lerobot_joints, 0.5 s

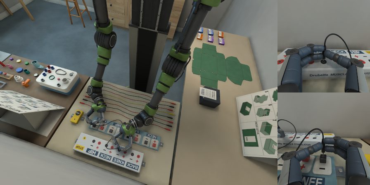R joints 8 -7 53 117 -63 -55, 509 -161 63, 100 8 4, 8 -99 8, 2, tips 0 -11 128, 12 8 130, -12 8 130. L joints -17 7 40 142 -50 -64, 593 39 75, 100 -9 1, -9 -100 -1, 0, tips 0 9 127, 12 -8 130, -12 -8 130. Torso joints 760. Base. Camera 664 124 810, -52 -10 -85, -28 96 6
{"right_j1.pos": 7.9, "right_j2.pos": -7.0, "right_j3.pos": 53.2, "right_j4.pos": 116.9, "right_j5.pos": -63.0, "right_j6.pos": -54.9, "right_grip.pos": 2, "right_thumb_x.pos": 0.0, "right_thumb_y.pos": -10.9, "right_thumb_z.pos": 127.6, "right_index_x.pos": 11.5, "right_index_y.pos": 8.0, "right_index_z.pos": 130.1, "right_middle_x.pos": -11.5, "right_middle_y.pos": 8.4, "right_middle_z.pos": 130.2, "left_j1.pos": -17.0, "left_j2.pos": 7.1, "left_j3.pos": 39.9, "left_j4.pos": 141.6, "left_j5.pos": -49.7, "left_j6.pos": -63.9, "left_grip.pos": 0, "left_thumb_x.pos": 0.0, "left_thumb_y.pos": 9.1, "left_thumb_z.pos": 127.1, "left_index_x.pos": 11.5, "left_index_y.pos": -7.6, "left_index_z.pos": 130.1, "left_middle_x.pos": -11.5, "left_middle_y.pos": -8.3, "left_middle_z.pos": 130.2, "t1.pos": 760.1, "forward.pos": 0.0, "left.pos": 0.0, "turn_left.pos": 0.0}

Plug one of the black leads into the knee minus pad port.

{"right_j1.pos": 7.8, "right_j2.pos": -4.9, "right_j3.pos": 48.4, "right_j4.pos": 118.1, "right_j5.pos": -64.1, "right_j6.pos": -57.4, "right_grip.pos": 0, "right_thumb_x.pos": 0.0, "right_thumb_y.pos": -6.9, "right_thumb_z.pos": 125.6, "right_index_x.pos": 11.5, "right_index_y.pos": 4.4, "right_index_z.pos": 128.5, "right_middle_x.pos": -11.5, "right_middle_y.pos": 5.4, "right_middle_z.pos": 129.2, "left_j1.pos": -16.9, "left_j2.pos": 10.5, "left_j3.pos": 32.4, "left_j4.pos": 143.5, "left_j5.pos": -53.1, "left_j6.pos": -67.0, "left_grip.pos": 0, "left_thumb_x.pos": 0.0, "left_thumb_y.pos": -5.0, "left_thumb_z.pos": 119.0, "left_index_x.pos": 11.5, "left_index_y.pos": 9.3, "left_index_z.pos": 114.8, "left_middle_x.pos": -11.5, "left_middle_y.pos": 9.2, "left_middle_z.pos": 116.9, "t1.pos": 759.9, "forward.pos": -0.1, "left.pos": 0.0, "turn_left.pos": 0.0}
